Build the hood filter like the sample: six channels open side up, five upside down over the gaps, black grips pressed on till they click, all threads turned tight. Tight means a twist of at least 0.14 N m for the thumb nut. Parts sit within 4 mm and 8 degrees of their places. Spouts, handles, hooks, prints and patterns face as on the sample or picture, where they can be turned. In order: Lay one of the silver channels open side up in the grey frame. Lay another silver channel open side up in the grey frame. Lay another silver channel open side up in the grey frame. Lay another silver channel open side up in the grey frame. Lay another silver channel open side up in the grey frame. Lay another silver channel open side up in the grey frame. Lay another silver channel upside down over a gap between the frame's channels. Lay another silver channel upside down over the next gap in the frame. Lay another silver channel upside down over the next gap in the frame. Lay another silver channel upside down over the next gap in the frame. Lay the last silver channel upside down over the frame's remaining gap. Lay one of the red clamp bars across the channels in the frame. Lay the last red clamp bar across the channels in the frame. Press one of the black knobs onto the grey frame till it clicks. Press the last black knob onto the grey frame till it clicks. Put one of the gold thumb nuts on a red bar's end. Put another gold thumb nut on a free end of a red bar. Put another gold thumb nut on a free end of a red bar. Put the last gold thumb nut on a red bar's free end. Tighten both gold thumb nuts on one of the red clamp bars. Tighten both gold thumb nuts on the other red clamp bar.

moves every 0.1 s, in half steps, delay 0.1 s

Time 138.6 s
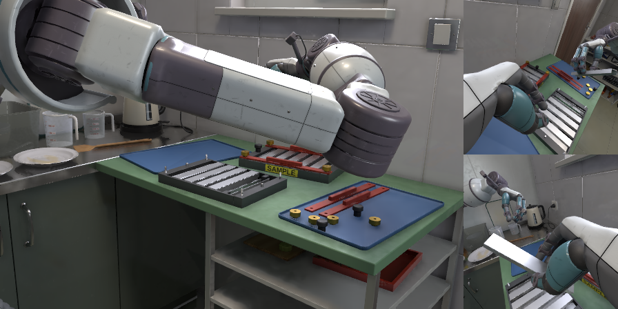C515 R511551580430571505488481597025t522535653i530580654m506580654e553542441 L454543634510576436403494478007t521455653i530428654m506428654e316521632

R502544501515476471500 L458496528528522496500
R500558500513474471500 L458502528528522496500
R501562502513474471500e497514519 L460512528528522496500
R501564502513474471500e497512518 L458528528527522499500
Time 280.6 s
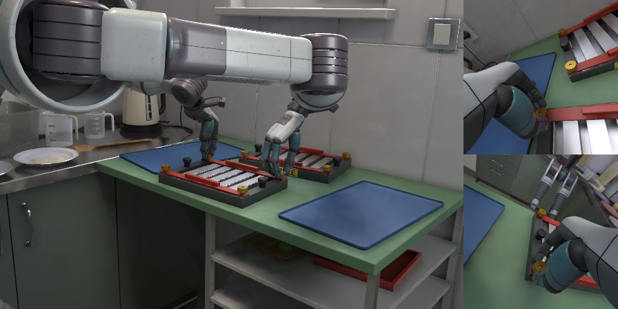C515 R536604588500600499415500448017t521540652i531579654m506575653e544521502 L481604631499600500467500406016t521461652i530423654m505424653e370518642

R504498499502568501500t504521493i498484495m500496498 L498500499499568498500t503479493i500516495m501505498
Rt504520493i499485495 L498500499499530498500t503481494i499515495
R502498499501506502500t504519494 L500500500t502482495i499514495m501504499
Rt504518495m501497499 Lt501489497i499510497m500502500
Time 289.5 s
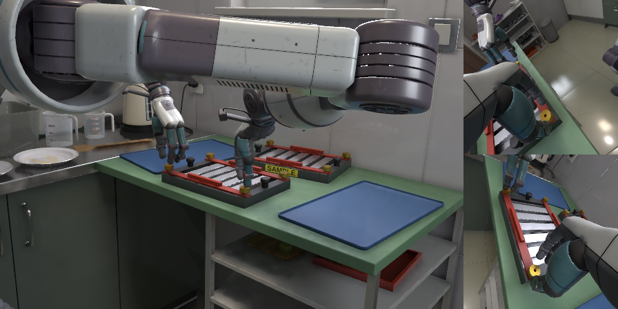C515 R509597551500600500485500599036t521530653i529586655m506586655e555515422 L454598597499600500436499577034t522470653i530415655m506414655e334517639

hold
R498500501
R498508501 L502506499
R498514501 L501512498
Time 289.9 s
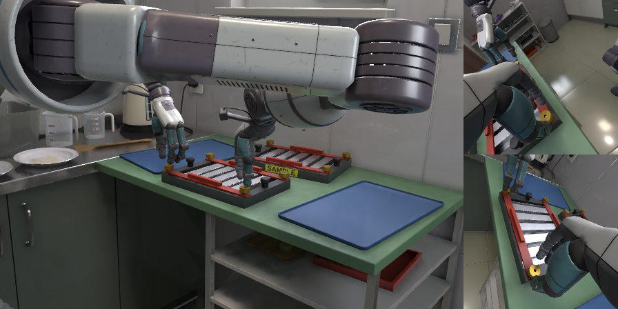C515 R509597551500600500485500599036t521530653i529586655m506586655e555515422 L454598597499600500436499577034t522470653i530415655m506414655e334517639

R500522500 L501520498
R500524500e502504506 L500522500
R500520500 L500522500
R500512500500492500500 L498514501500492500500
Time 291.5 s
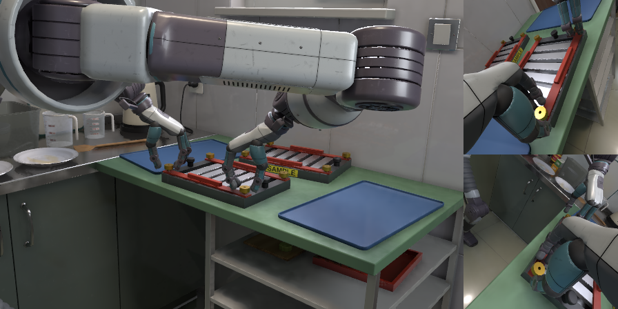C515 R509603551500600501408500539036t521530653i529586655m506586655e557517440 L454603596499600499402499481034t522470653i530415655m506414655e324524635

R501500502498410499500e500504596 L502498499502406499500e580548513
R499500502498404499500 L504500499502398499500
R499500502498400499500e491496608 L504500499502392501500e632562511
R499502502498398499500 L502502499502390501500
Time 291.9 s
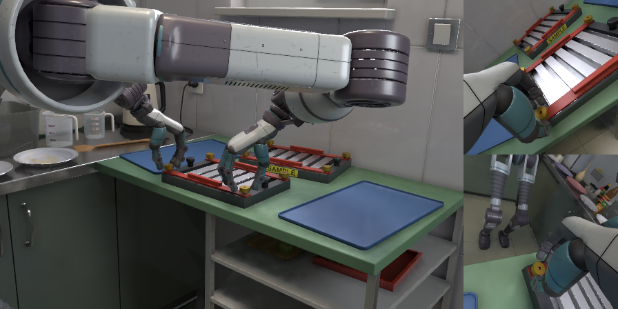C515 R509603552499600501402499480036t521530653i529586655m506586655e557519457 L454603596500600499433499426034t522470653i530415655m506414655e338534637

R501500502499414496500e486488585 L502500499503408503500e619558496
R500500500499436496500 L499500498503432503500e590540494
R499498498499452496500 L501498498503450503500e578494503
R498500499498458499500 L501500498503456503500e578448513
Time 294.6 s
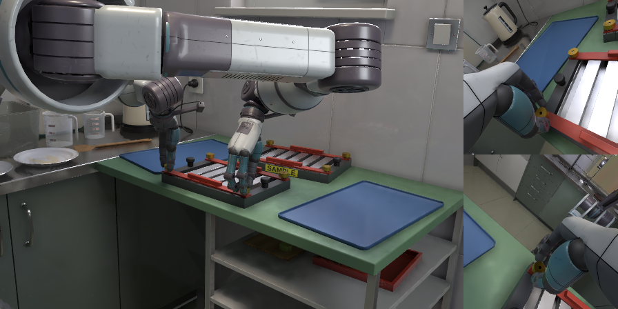C515 R509603552500600500452500412022t522536653i529579655m506578654e553516479 L455603596500600501519501402019t522462653i530422655m506423654e374531640

R500500500500582500500t503528490i500479493 L498500501500582500500t502478493i500517495m501506498
R501498498502606499500t504529489i499478492m500493498e518510410 L496500499500606500500t503477493i500518494e389440510
R499500498502610501500 L495500497498612501500t503478493
R499498498502612501500t506529489i498478492m501493498e512502389 L496500499498614501500t503479493i499516495m500506498e358446496
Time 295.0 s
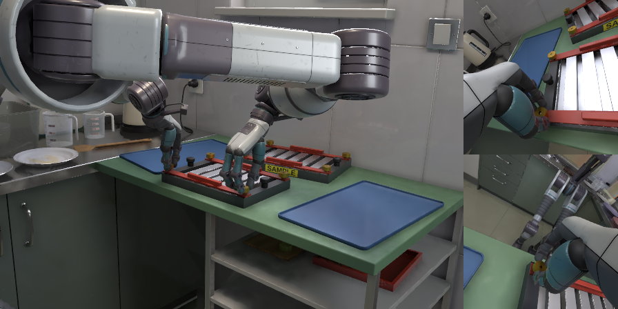C515 R509603552501600500413500451016t519541652i531578654m506576653e556519464 L455603596499600501464501407017t521460653i531423655m506423654e356521642

R500500500501610502500t506527491i498479493m501494498 L496500499498612499500t503481494i498515495
R502500499502604501500t506524492i499481494m501495498e503492391 L498500499497606497500t503482494i498513495m500505498e381458481
R501500498502596501500t505522492i499483494m500496498 L498500501497598497500t503483495i499513496
R501500498502586501500t505520494i499484495m500497499 L499500502498586499500t503484495
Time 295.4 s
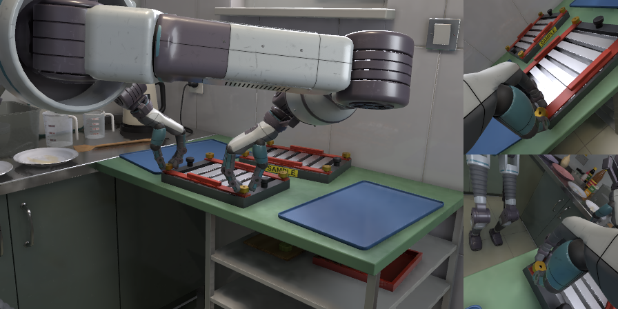C515 R509603552500600499401501515016t520540652i530579655m506575653e557518448 L454603596498600501414499449017t521461653i530423655m506424654e337514640

R499500498502574501500t504517495i498486496e495484429 L499500502498574499500m500504499e469460492
R500500500504566501500 L501500502496568499500t502483495
R500500500502562499500t504516495m501498499 L501500502496564499500
R499500498502558499500t504515495i499487495 L501500502498558501500t502484495
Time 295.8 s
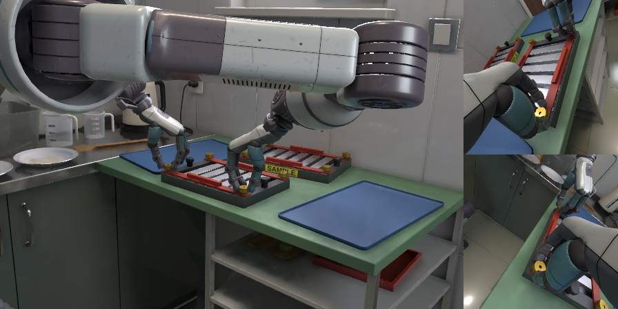C515 R509603552500600499423500564017t521540653i530579655m506575653e557515434 L454604596499600501400499501017t522461653i530423655m505424654e330506638

R499500498502552499500t504515496i499487496e496482470 L501500502498552501500e533448505
R499502498502548499500m500498499 L502500501498548501500t502485495i499512496e533466505
R499500498500546500500t504518494i499485495m500497499e495506476 L503500503500546500500t502485496m501503499e518500505
R498500499500548500500t504520494i500483495m500496499 L501500502500548500500t502485496i499511497e509534504
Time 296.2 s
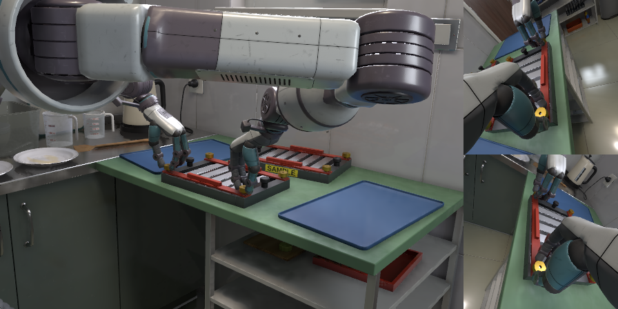C515 R509603551500600500452500588018t522539653i530579655m506575653e556512428 L454603596499600500407499538017t522461653i530423655m505424654e334497638

R498500499500554500500t504519494 L500500500499554502500e504560505
R498500499502558499500 L500500500499560502500e516566506
R498502499499562498500t504518495i499485495m500497499 L500500500498564501500
R500502500499568498500 L502500499500570500500
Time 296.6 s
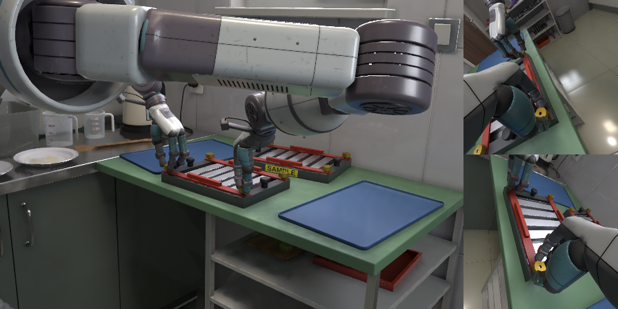C515 R509603551499600500486500599017t522540653i531578655m506575653e555516423 L454603596499600500427499569018t522462653i530423655m506424654e336507639

R500502500499578498500t504516495i498486495m500498499 L502500499500578500500t501486496
R500502500501586498500i498487496e502546543 L502500499501586502500i499510497m500502499e584512512
R498502501499598498500t504515496 L500500500501598502500t501487497
R496502501499606498500i499487496m501499499e506552604 L502500499501608502500e616500507
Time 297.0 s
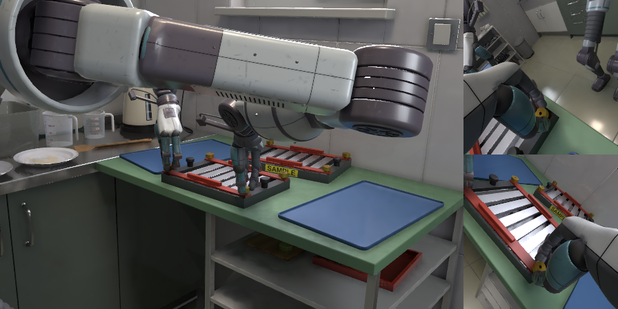C515 R508603551499600500538500593017t522539653i530579655m505575653e555525427 L454603596500600500472500596018t522462653i530423655m506424654e347512641

R496502501499610498500 L502502499501612502500
R496500501497610497500e494560635 L502500499503610503500e622490497
R496502501495604497500 L502500499503604503500
R494502502495596497500t503517495i500486496m500497499e481546619 L502500499503600503500t501488497i500509497e599482491
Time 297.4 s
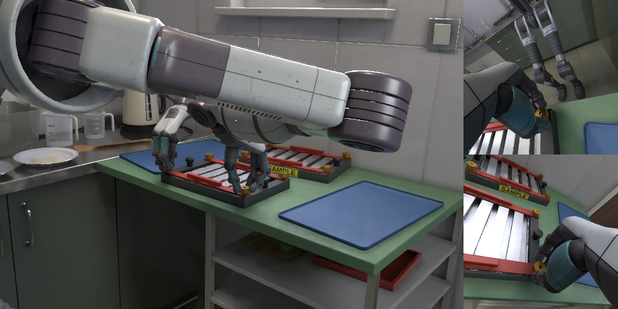C515 R508603551498600502594501534018t522539653i529579655m506576653e554539453 L454603597500600499553500585018t522462653i530423655m506424654e373512642

R494502500495568497500e489518586 L501500498502600501500e594468486
R496500499497534497500 L501500498504604501500t501489497m500501499e591460483
L501500498504580501500
L501500498504540501500t500487496m500502499
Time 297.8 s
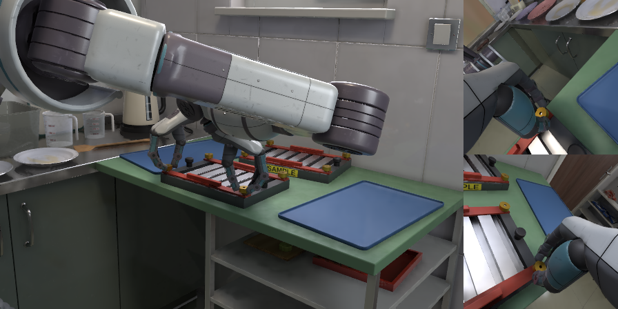C515 R508603552500600501600500495018t521540653i530579655m506576653e552541463 L454603597500600499592500540018t522462653i530423655m506424654e386507640

Rt504514496 Lt500487496i499511497
Ri499487496 L499500504502502501500t501485496i499512496m500503499
Ri499486496 L501500502i499513496m501504499
Ri499487496
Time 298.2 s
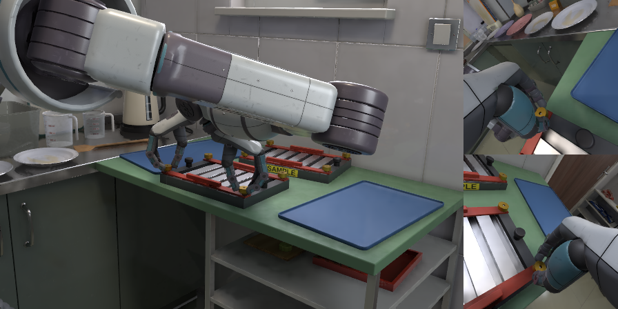C515 R508603551500600501600500495018t521540653i530579655m506576653e552541464 L454603596499600500597500523018t522461653i530422655m505424654e390506639

Rt503510497i499489496m500498499
Rt502507498i499493498m500499500 Lt501490497i500508497m500502499
Rt500502500i500498500m500499500e504488505 Lt500498500i500502500m500501500
Rt499500500i501500500m500501500 Lt500501500i500499500m500499500
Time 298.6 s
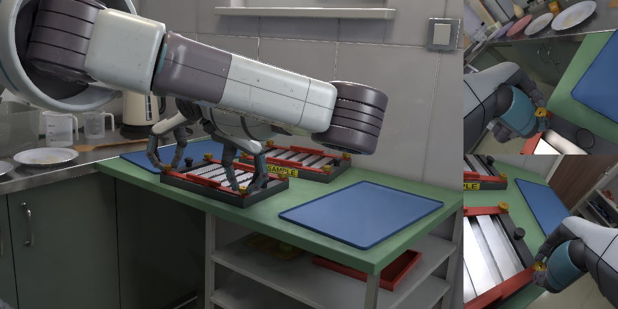C515 R508603551500600501600500495018t522539653i530579655m506576653e552541464 L454603596499600500597501522018t522461653i530422655m506424654e390506639

Rt500499500i500501500 Lm500499500
Rm500501500 L500500500500498500500t500501500i500499500
Rt500499500i500501500m500502500 Lm500499500
R502500499500486500500t500496500i500503500m500504500e506484490 L500500500500488500500t500504500i500497500m500496500
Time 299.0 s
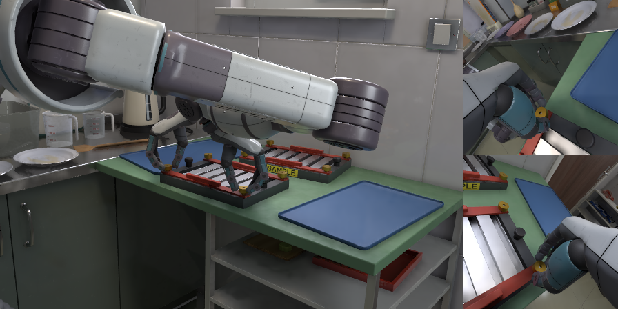C515 R508603551500600501600500495021t521538653i530581655m506577653e553539465 L454603596499600501597501523021t522463653i530420655m506422654e390507639

R502500499500450500500t500492500i500506499m500509500 L500500500500452500500t500508500i500493499m500491500e472506506
R503500497501416502500t500493500m500507501 L498500499500416500500t500506500m500493500
R503498495501398502500t500496500i500502500e518442385 L498500499499398498500i500496500e422512511
R501500496501394502500 L498502499499394498500i500499500
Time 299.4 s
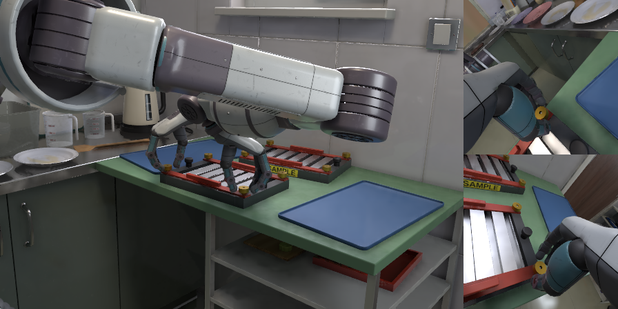C515 R508603551500600500597500525034t521531653i530586654m506585654e555533457 L454603596499600501587501550034t522469653i530414654m506415654e385508640

R501498498502392501500e504448372 L498500501499392498500i500501500e399510510
R504498499502394501500 L498498501498394499500
R504498499502400501500e493450402 L498498501498400499500e393502503
R502498499503406503500 L498500501498406499500
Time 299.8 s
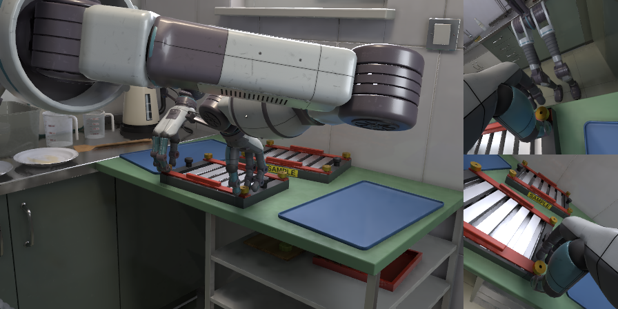C515 R508603551501600499555501583035t521530653i530586655m506586654e556523434 L454604596499600501531499595035t522470653i530414654m506414654e366510642

R502496501503416503500 L498498501499416498500e405494495
R502498501501426504500 L498502499498426499500
R502498501501434504500 L500500500499434496500e427494491
R502500501501438502500 L500500500499438496500
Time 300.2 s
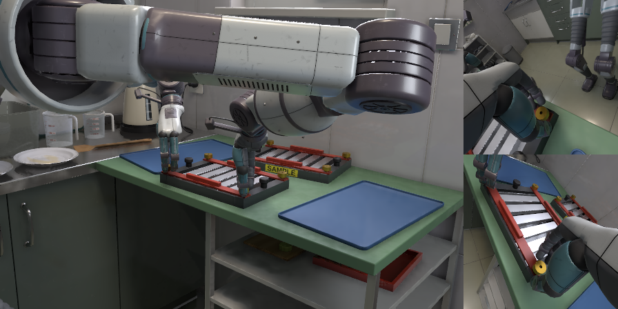C515 R508603551501600499499501600035t521530653i530586655m506586654e555514425 L453603596498600501472499596035t522470653i530414654m506414654e349510642

R503498503501442502500 L499498498499442498500e442488491
R503500503501444502500 L497500497499444498500
R503500503501446502500 L498500499499444498500e458480491
R502500501501446502500e502526516 L498500501499444498500
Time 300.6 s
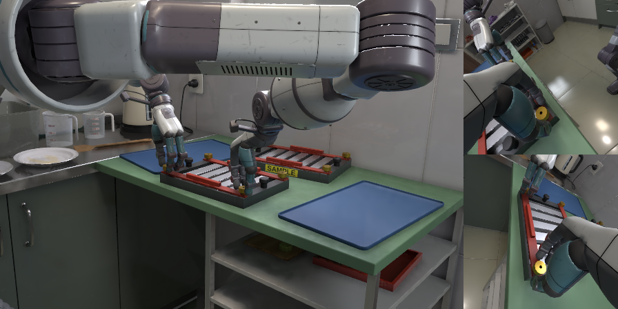C515 R508603551501600500459500591035t521530653i530586655m506586654e556506428 L453604596498600500436499577035t522470653i530414654m506414654e338508640

R501498502498444501500 L500498500499444498500
R500500500499442502500 L501500496499444498500e466508491
R499498502501442502500 L499500496502444499500e457540489
R499502502498440501500 L498502499500442500500e455560488
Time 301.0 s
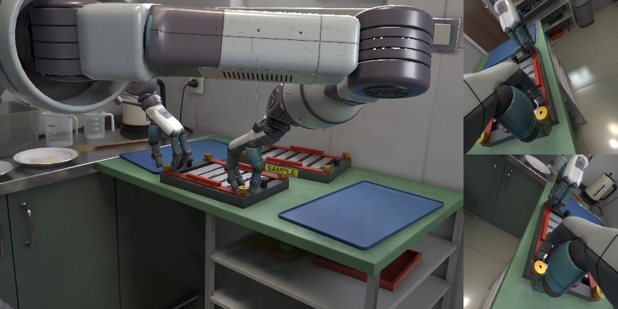C515 R509603551500600500424499565035t521530653i530586655m506586654e557512434 L453604595499600499409499542035t522470653i530414654m506414654e330508638

R499500504499438498500 L498498501501438498500e463562486
R501500502498438501500 L500500500501436498500
R501500502498434501500 L500500500502434499500
R500502500498428499500 L502500499502428499500
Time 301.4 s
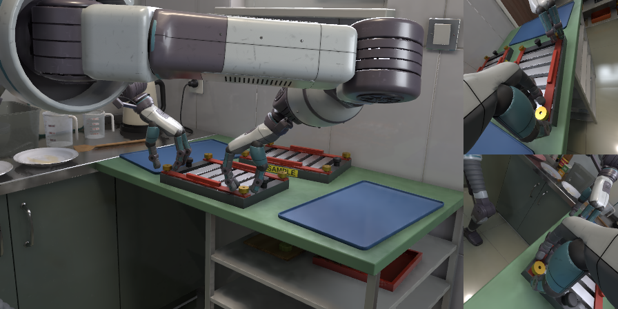C515 R508603551500600501405499532035t521530653i530586655m506586654e557515442 L453604595499600500400499506035t522470653i530414654m506414654e325516636

R501502502499422498500e498506584 L502500499502422499500
R501502502498412499500 L502500499502410499500
R499500502498406499500e491496602 L500500500502406499500e581546515
R499500502498432499500 L501500498502432499500
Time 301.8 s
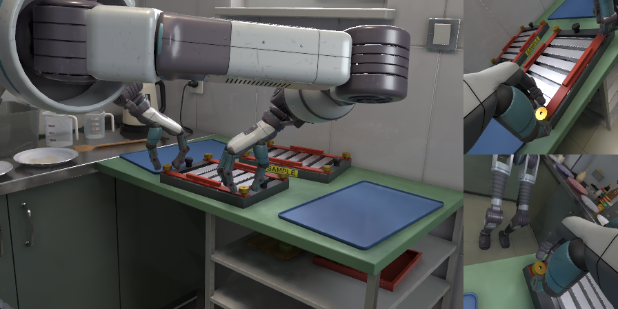C515 R508603551499600501402499479035t521530653i530586655m506586654e557517457 L453603595499600499411499454035t522470653i530414654m506414654e330524637

hold
L499500498502494501500
R501500498499500498500
R500500500
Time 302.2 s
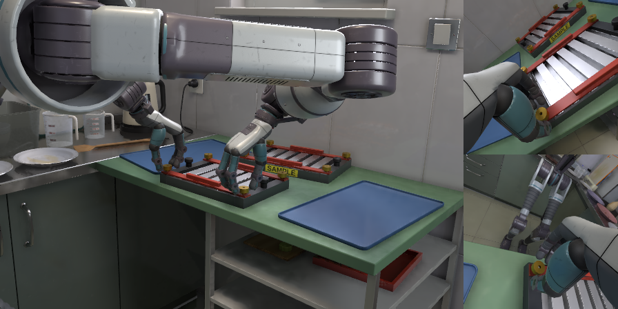C515 R508603552499600500413499451035t521530653i530586655m506586654e556517466 L454603595500600500429500429035t522470653i530414654m506414654e338528638

L501502502501500502500
L501502502
hold
Rt500504500i500495499m500497500 Lt500497500i500503500m500502500
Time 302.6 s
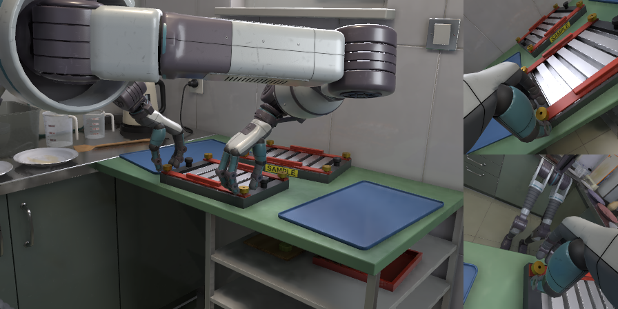C515 R508603552499600500413499451035t521530653i530586655m506586654e556517466 L454604595500600500429500429035t522470653i530414654m506414654e338528638

Rt500505500i500494499m500494500 L500500500t500495500i500506500m500506500
R502500499t500505500i500494500m500495500 L501502502i500509500m500509500
Rt500504500i500496500m500495500 Lt499495500i500505500m500504500
Rt500503500i500496500m500495500 Lt499496500i500505500m500504500
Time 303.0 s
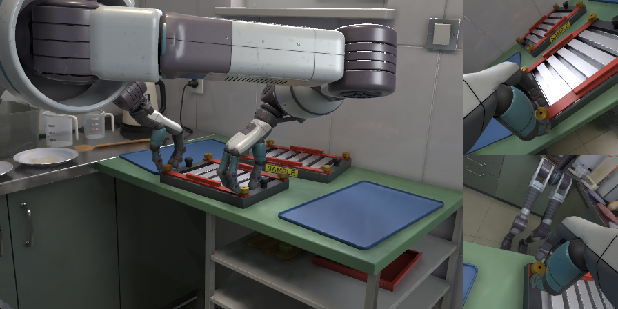C515 R508603551499600500413500451026t521534653i530581654m506581654e556517466 L453604595500600500429500429026t522466653i530419655m506419654e338528638

Rt500503500i500501500 Lt499500500i500501500m500499500
Rt500501500 Lt501490497i500507498m500503499
Rt501510498i499492498m500498499 Lt502479493i499514495m500506497
R500500500500518500500t502522493i499483495m500495497 L500500500500520500500t503472490i499518493m500509496
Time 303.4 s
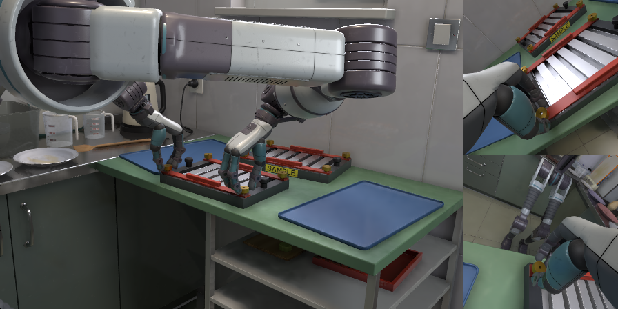C515 R509603551499600500413500451022t521537653i530581655m506576654e556517466 L454604596500600500429500429022t522464653i530422655m506422654e338528638

R500500500500558500500t502519494i499485496e506500446 L498500501500558500500t503475491
R500500500500586500500t501513496i500489497m500496499 L496498501500584500500t504473491i499520493m500507498
R499498498500590500500t502514496i499487496e506494411 L496498499500590500500t504472490
R499500498502582499500t503517495i499485496m501495499 L498500499498584499500t504473491
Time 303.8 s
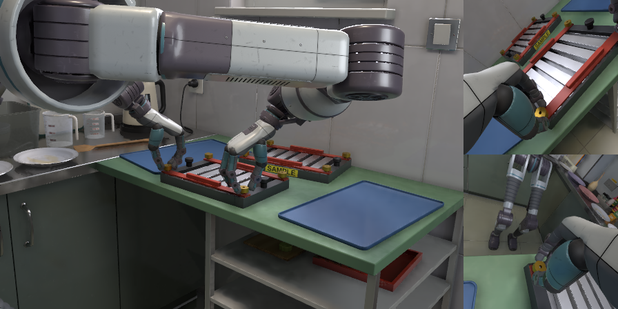C515 R509603552500600499401500490017t520539653i530579655m505575653e557516454 L453604596499600501407499463017t521461652i529423654m505425653e327522636

R500500500502574501500t504519494m501495498 L499500502498576499500t503475491i500520493m501506498e476458496
R500500500502568501500t504520494i499485495 L499500504498568499500t503477492i500517494m501505498
R501500498502564501500t504519494e497488437 L501500502498564501500t503480493i500516495
R501500498502562499500t503517495i499487496m500496499 L501500502498562501500t503481494i500515495m500504499e523462508
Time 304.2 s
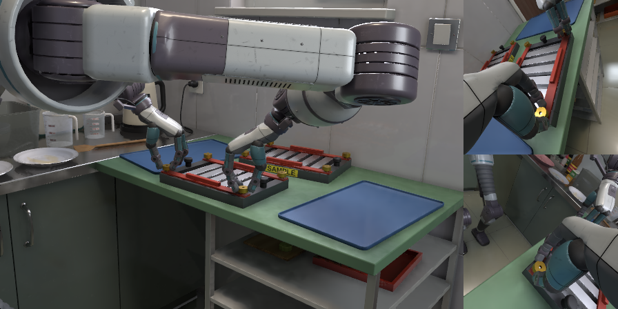C515 R508603551500600499406500534017t520539653i530578655m506574654e557516443 L453604596499600501400499508017t521461653i530423654m506425653e324516636

R499500498502560499500t503516495m500497499 L501500502498560501500t502482495
R500500500502560499500 L501500502498560501500t502483495
R500500500502560499500t503515496i500488497 L500500500499560502500t502484495i499514495m501503498e541488511
R499500498502558499500t503514496 L500500500499560502500i499513496m501503499
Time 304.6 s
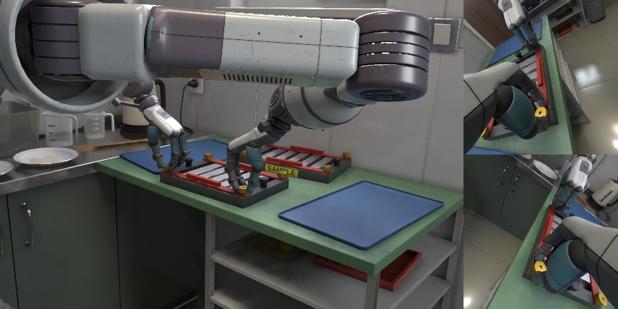C515 R508603551500600499429500570017t520539653i530579655m505575654e557512433 L453604596500600501412500548017t521461653i530423654m505425653e329511637

R499500498500556500500 L500498500498558501500e544498510
R499500498500556500500t503513496i499489496m500498499e494508472 L501498502498558501500t502483495i499514496m500504499
R498500499500558500500t503513497 L501500502501558502500
R498502499501560498500t503512497i499490497 L500500500501560502500
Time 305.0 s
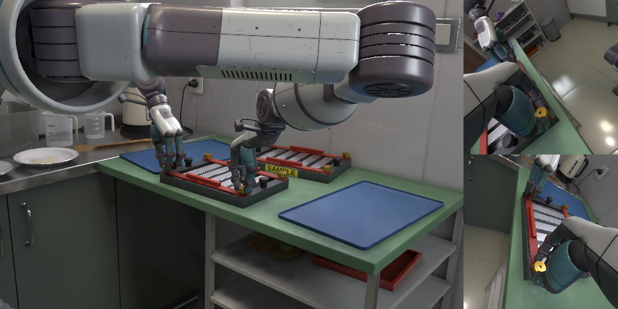C515 R508603551499600499462501592017t521539653i531578655m505575654e556510427 L453604596500600500439500579017t522461653i530422655m506425654e337510640

R499500498501562498500t503513497i499489497 L500500500501562502500
R499500498501564498500t503515496i499488497m501497499 L500500500501564502500t502484495e565506509
R500502500500572500500 L500500500501570502500t502485496i500513496m500503499
R498500501500582500500t503513496e503542534 L501500502502580501500t502488497i500511497m500502499e587498507
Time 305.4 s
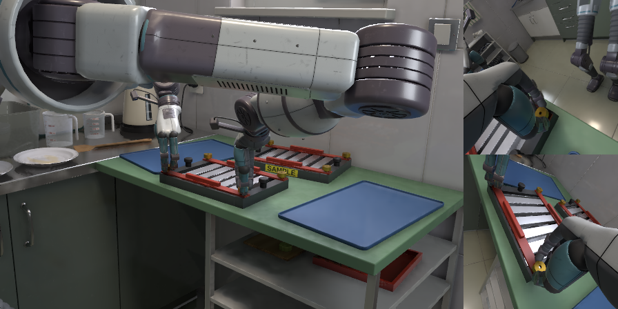C515 R508603551499600500503500600017t521539653i530579655m505575654e555518424 L453604596500600500477500597017t521462653i530423655m506425654e348513641

R498502501499590498500 L502500501501588502500
R498502501499598496500t503512497i499489497m500498500e506546588 L502500501502598501500t502486496i499511496e604492502
R498502501499604498500 L500500500502604501500i499512496m501503499
R496502501498606499500t502512497i499490497e498552625 L500500500502606501500i499511496e604484492
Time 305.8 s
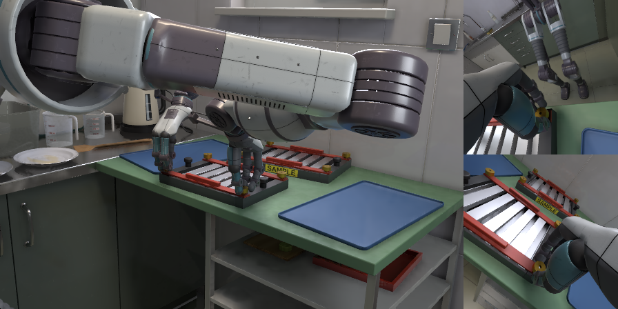C515 R508603551498600500560501580018t522539653i530579655m506575654e556526433 L453604596500600499536501593018t521462653i530423655m505425653e365513642

R496502501498606499500t502511497m500499499 L500500500502606501500t502485496i499512496
R496502501495606497500t502510497i500491497e482560630 L500498500502606501500e586478488
R496502501495592497500e481548609 L499500498502590501500
R496500501495554497500t502511497 L499498498504554501500
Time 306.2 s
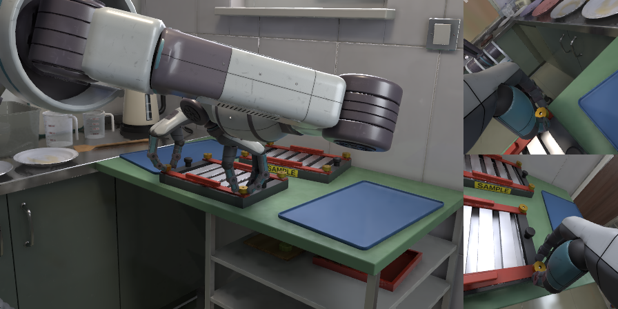C515 R508603551498600502598501519018t521538653i530578655m506574654e554538456 L453604596500600499589500545018t522462653i530423654m506425654e383511641

Rt503514496i499490497m500498499
Rt503517495i499488496m500497499
Rt503513497i499490497m500498500
Rt503511497i499491497 L500500500
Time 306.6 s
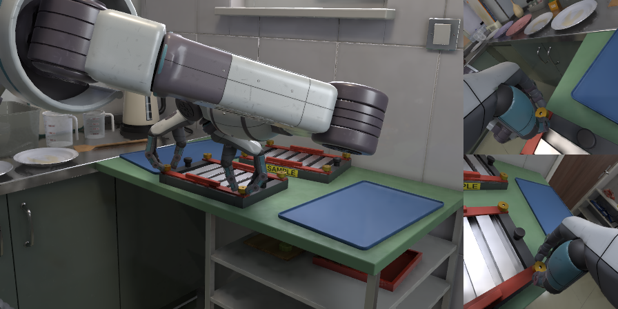C515 R507603551500600501600500495018t521539653i530578655m505575654e552541464 L453604596500600500597500522018t522462653i529423654m506425654e388509640

hold
R498500499m501499499 Lt502486496i500511497
L498498501t502490497i500508497m500501499
R498500499
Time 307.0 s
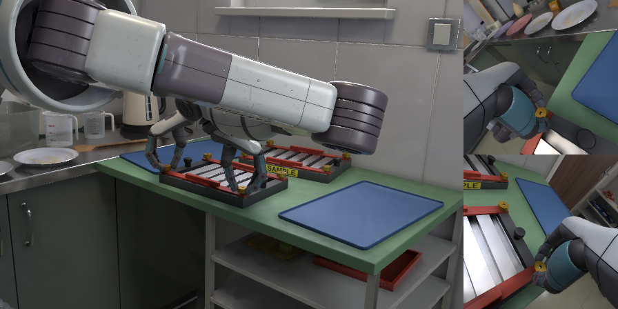C515 R507603551500600500600500496018t521539653i530579655m506575654e552541464 L453604596500600501597500523018t522462653i530423654m506425654e388509640

Li500509497
Rt502513497i500489497m500498499 L500498500t501487497i500510497m500502499
Lt502484496i500512497m500503499
Rt502511497i499490497 Lt502486496i499510497
Rt501505499i499496499m500499500e503490503 Lt501495499i499504499m500501500
Rt500499500i499500500m500501500e505482505 Lt500501500i500500499m500499500
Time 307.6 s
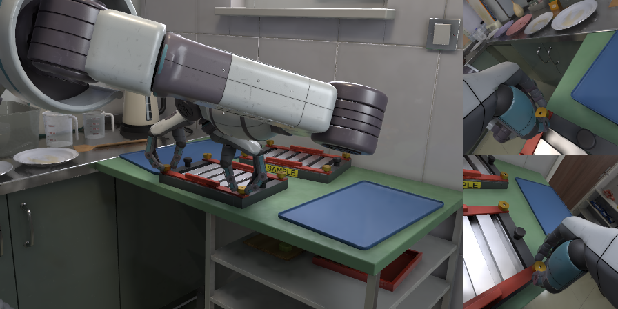C515 R507603551500600500600500496018t522539653i530579655m506575654e552541464 L453604596500600501597500523018t522462653i530423655m506425653e388509640

Ri500501500 Lt500501500i500499500
Rt500499500i500501500m500501500 Lt500501500m500499500
Rt500499500i500501500m500501500 Lt500501500i500499500m500499500
Rt500498500i500502500m500503500 L500500500500496500500t500502500i500498500m500497500
R499500498t500493500i500506500m500509500e502490501 L500500500500464500500t500506500i500494500m500493500
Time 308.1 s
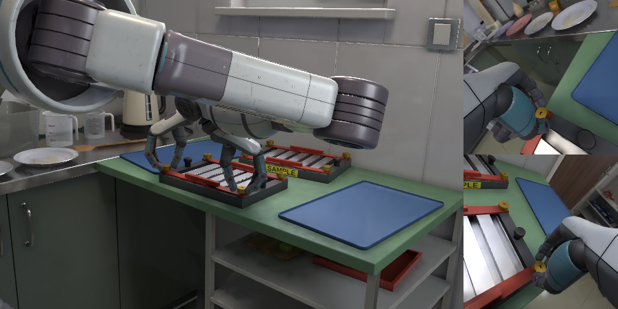C515 R507603551500600500600500496022t521537653i530581655m506576654e553539465 L453603596500600501597500523022t522465653i530421655m506424653e388509640

R501500496500498500500i500506499e504480499 L500500500500420500500i500494500m500492501e451514510
R501498498500464500500t500496500i500503500e514460469 L499500502498392501500t500503500e422516511
R499500498500420500500m500502501 L499500504498384499500
R501498498500394500500 L499500502499386498500e391514510
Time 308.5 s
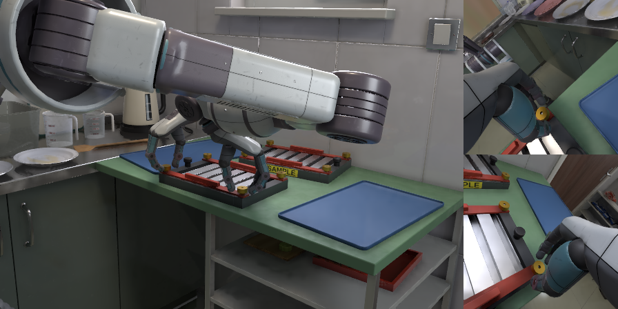C515 R507604551499600500600501504035t521530653i530586654m506585654e554535464 L453604596499600501578500562034t521470653i530415655m506416654e380511641

R503498495501390502500 L498498499499388498500m500499500e387506505
R503498497502392501500 L499498498499390498500
R501500498502390501500 L498502501498390499500e381500496
R502498499502394501500 L499502502497394497500
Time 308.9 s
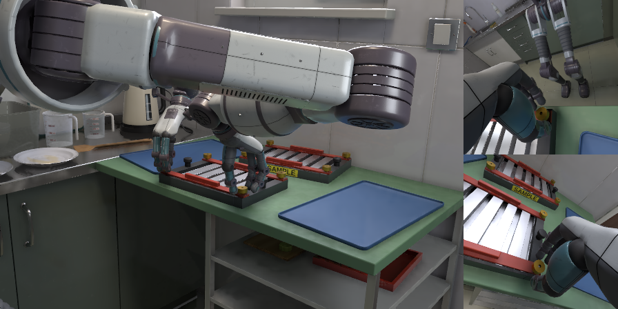C515 R507603550500600499572501570035t521531653i530586655m506585655e556524441 L452604596498600502512499599034t522470653i530414655m506415654e359513642

R502498501503406503500 L499498502499406496500e401490488
R502498501503416503500 L498496501499414496500
R504498501501424504500 L500498500499424496500
R504498501501434504500e501452496 L500500500499434496500e442486487
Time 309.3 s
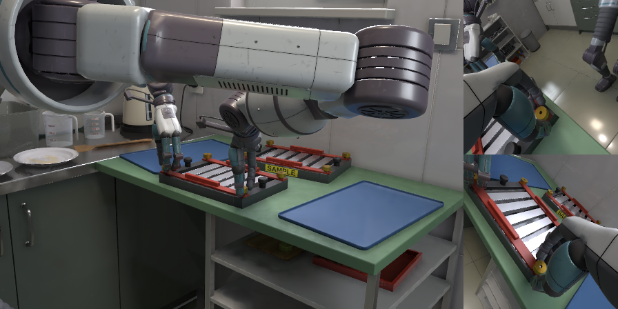C515 R507603550501600499513501599035t521531653i530586655m506585655e555516426 L452604596498600501448498585034t522470653i530414655m506414654e340511640

R503498503501442504500 L500500500499442498500
R502500501501444502500 L500500500499444498500
R502500501501446502500 L499500498499444498500
R502498501501446502500 L499500498501446498500e464518489
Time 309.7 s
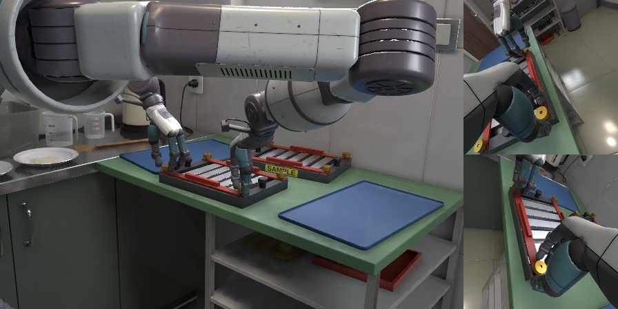C515 R507603550500600500470500595035t521531653i530586655m506585655e556507427 L452604596498600500417499556034t522470653i530414655m506414654e331509638

R503500503500446500500e504508522 L499500498502446499500e459542489
R501500504500446500500e502540516 L499500498500446500500e463556487
R501502502498444501500e502562516 L500500500499444498500e473552487
R500500500499438502500 L500500500501440498500
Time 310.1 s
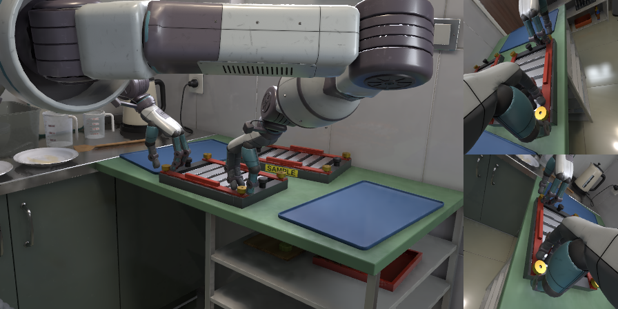C515 R508603551501600500437500578035t521531653i530586655m506585655e556508431 L452604596498600499402498521034t522470653i530414655m506414654e324515636

R500500500499432502500 L500500500502434499500
R499498504500430500500 L500498500502428499500
R499502504498422501500 L502500499502420499500
R501502502498412499500e503514591 L502500499502410499500
